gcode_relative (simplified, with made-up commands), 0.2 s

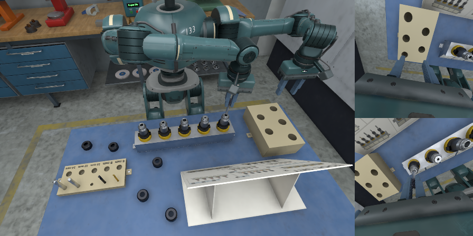R 325 177 218, 0 -1 -100, -27 -96 0, 9. L 316 397 237, 0 0 -100, -8 -100 0, 46. Base. Camera 760 -64 690, -64 6 -77, 13 99 -3

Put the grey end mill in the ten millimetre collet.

T1 G91 G1 X0.7 Y-0.2 Z-1.3 A0.0 B0.0 C0.0 S0.1
